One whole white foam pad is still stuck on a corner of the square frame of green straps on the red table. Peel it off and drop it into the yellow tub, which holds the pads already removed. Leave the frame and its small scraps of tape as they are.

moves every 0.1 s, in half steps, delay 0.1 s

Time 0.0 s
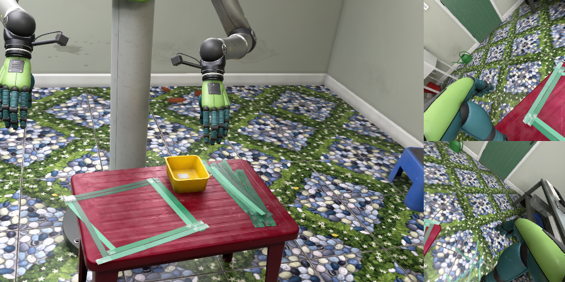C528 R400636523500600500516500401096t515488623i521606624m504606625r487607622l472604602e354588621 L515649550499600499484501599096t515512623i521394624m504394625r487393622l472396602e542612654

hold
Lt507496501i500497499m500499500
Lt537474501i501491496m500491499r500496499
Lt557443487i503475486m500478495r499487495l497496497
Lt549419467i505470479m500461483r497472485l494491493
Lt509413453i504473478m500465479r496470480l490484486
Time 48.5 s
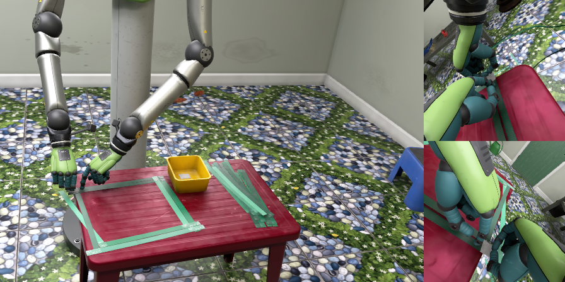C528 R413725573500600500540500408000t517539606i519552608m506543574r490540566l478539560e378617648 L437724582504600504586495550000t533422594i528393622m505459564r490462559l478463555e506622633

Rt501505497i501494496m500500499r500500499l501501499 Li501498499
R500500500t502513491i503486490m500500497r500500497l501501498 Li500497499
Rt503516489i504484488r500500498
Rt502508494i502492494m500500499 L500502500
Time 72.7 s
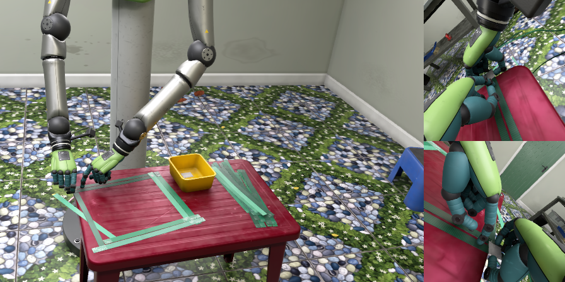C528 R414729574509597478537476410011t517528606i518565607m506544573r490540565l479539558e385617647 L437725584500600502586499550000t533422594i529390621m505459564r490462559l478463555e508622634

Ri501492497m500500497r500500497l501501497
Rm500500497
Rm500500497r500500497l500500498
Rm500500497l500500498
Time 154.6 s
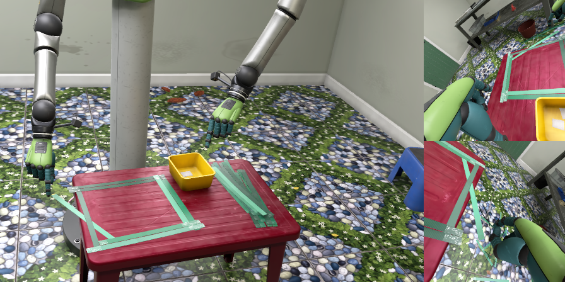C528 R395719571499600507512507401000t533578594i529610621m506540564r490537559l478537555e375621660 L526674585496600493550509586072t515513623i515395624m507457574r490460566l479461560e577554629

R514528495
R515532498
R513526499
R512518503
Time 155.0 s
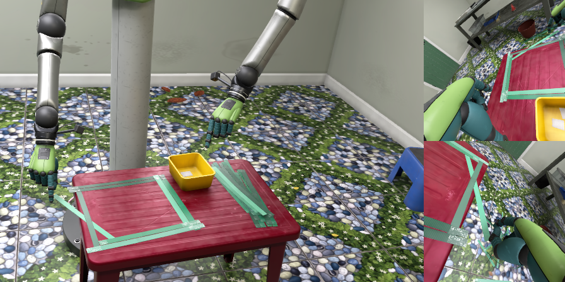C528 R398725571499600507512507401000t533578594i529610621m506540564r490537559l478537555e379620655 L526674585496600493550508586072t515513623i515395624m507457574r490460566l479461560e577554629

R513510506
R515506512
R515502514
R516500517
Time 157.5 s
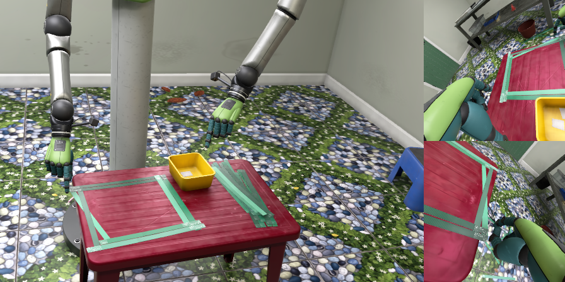C528 R406721582499600506512507401000t533578594i529610621m506540564r490537559l478537555e381624668 L526674585496600493550509586072t515513623i515395624m507457574r490460566l479461560e577554629

R486500558
R489510555
R494520538
R499524520
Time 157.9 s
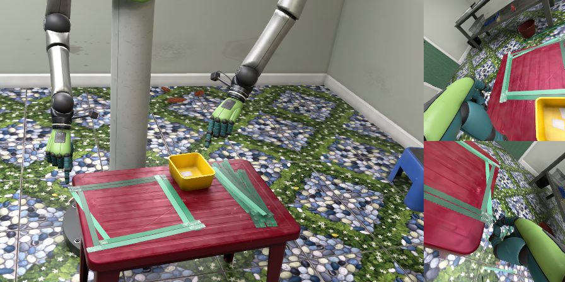C528 R403722594499600507512507401000t533578594i529610621m506540564r490537559l478537555e376625681 L526674585496600492550509586072t515513623i515395624m507457574r490460566l479461560e577554629

R500522508
R501516502
R500508500
R500502500
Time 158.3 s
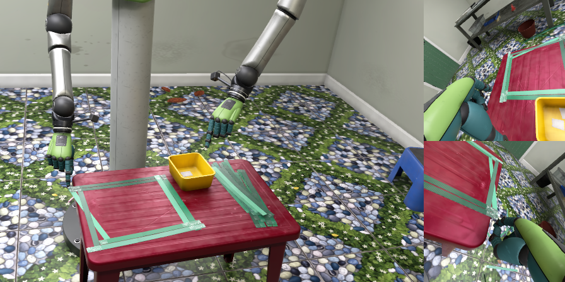C528 R404726596499600507512507401000t533578594i529610621m506540564r490537559l478537555e378625681 L526674585496600493550508586072t515513623i515395624m507457574r490460566l479461560e577554629

hold
hold
R505502495
R511502490
R508500486
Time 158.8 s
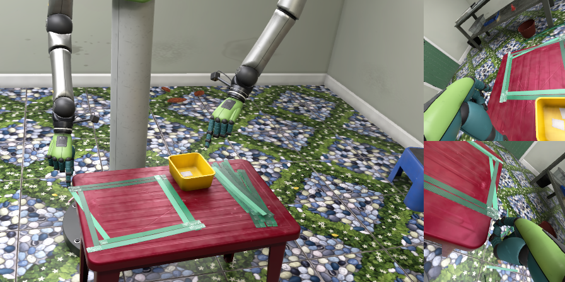C528 R404726595499600507512507401000t533578594i529610621m506540564r490537559l478537555e379625681 L526674585496600493550509586072t515513623i515395624m507457574r490460566l479461560e577554629

R502500486
R499500481
R498500477
R499500475
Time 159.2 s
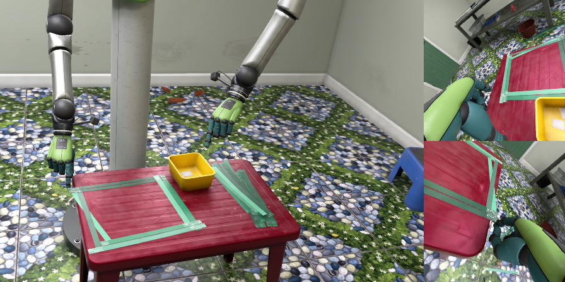C528 R405726592499600507512507401000t533578594i529610621m506540564r490537559l478537555e380625677 L526674585496600493550509586072t515513623i515395624m507457574r490460566l479461560e577554629

R497500472
R498500470
R498500470
R499500473
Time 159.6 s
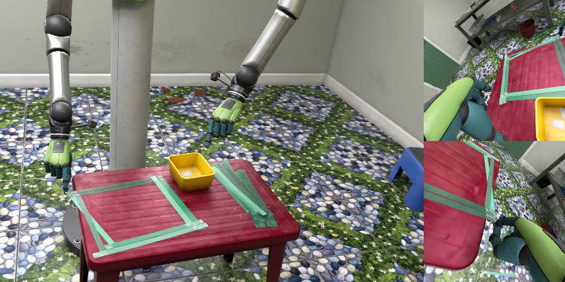C528 R404726585499600507512507401000t533578594i529610621m506540564r490537559l478537555e380624671 L526674585496600493550508586072t515513623i515395624m507457574r490460566l479461560e577554629

R498500477
R499500479
R498500483
R499500487
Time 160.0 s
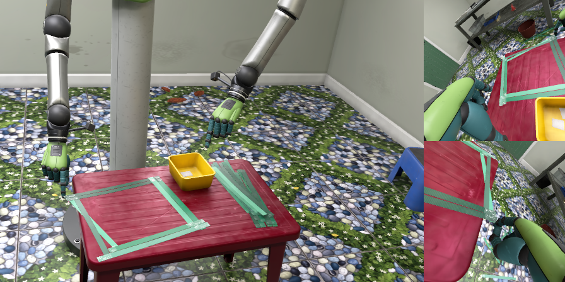C528 R404726580499600507512507401000t533578594i529610621m506540564r490537559l478537555e381623664 L526674585496600493550508586072t515513623i515395624m507457574r490460566l479461560e577554629

R498500491
hold
R500500500
hold
hold
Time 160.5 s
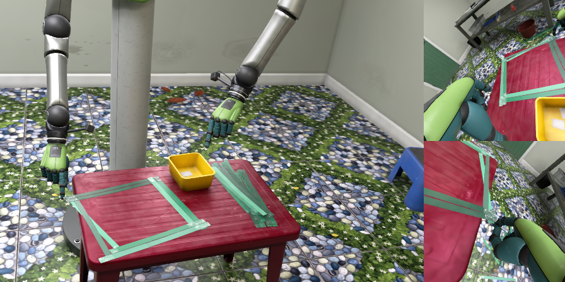C528 R404726579499600507512507401000t533578594i529610621m506540564r490537559l478537555e382622662 L526674585496600493550509586072t515513623i515395624m507457574r490460566l479461560e577554629

R492490512500502500500
R483476526498504499500
R475456541496506499500
R473438547496506499500e450506594
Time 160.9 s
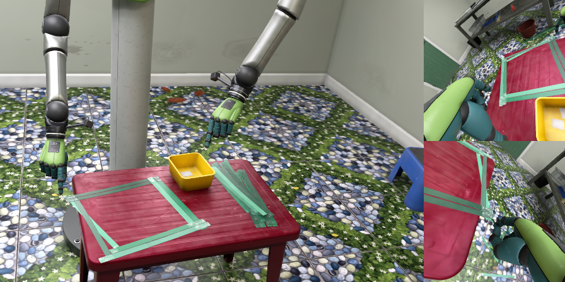C528 R401723583499600506510506401000t533578594i529610621m506540564r490537559l478537555e379624668 L526674585496600493550509586072t515513623i515395624m507457574r490460566l479461560e577554629

R472426548496506499500
R475420545496506499500
R478418542498508499500
R479420538498508501500
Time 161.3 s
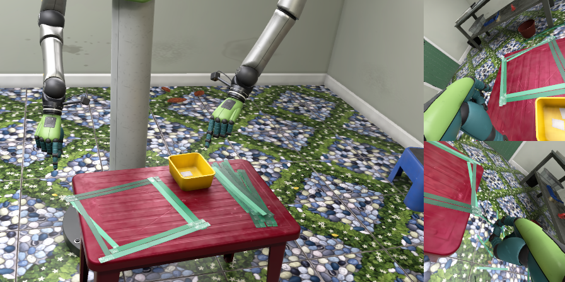C528 R396706593500600502505502400000t533578594i529610621m506540564r490537559l478537555e369624688 L526674585496600492550509586072t515513623i515395624m507457574r490460566l479461560e577554629

R481428532498506501500
R487442525498504499500
R491460516498504499500
R495474511
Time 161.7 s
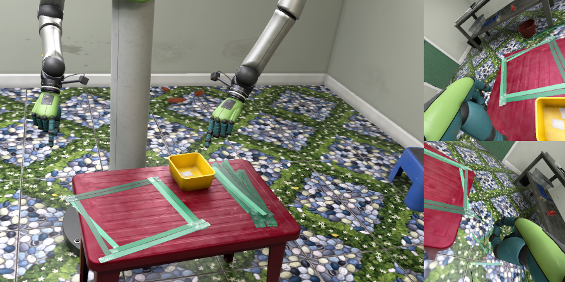C528 R392691600500600500501500400000t533578594i529610621m506540564r490537559l478537555e365621701 L526674585496600493550509586072t515513623i515395624m507457574r490460566l479461560e577554629

R497486505
hold
hold
hold
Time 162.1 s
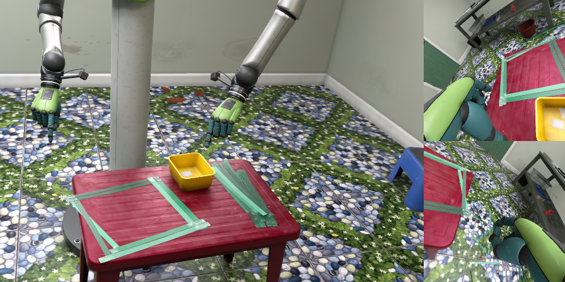C528 R391689601500600500500500400000t533578594i529610621m506540564r490537559l478537555e364621704 L526674585496600493550509586072t515513623i515395624m507457574r490460566l479461560e577554629

hold
hold
hold
hold
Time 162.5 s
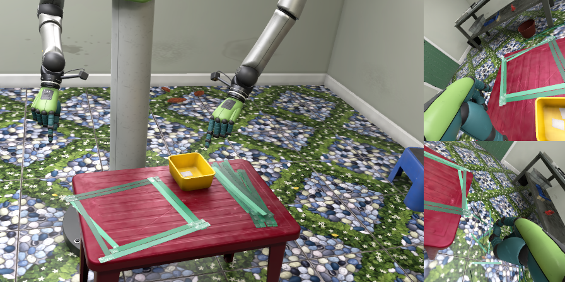C528 R391689601500600500500500400000t533578594i529610621m506540564r490537559l478537555e364621704 L526674585496600493550509586072t515513623i515395624m507457574r490460566l479461560e577554629

hold
hold
hold
hold
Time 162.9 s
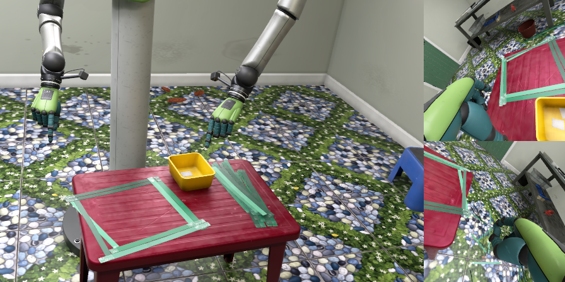C528 R391689601500600500500500400000t533578594i529610621m506540564r490537559l478537555e364621704 L526674585496600493550509586072t515513623i515395624m507457574r490460566l479461560e577554629

done
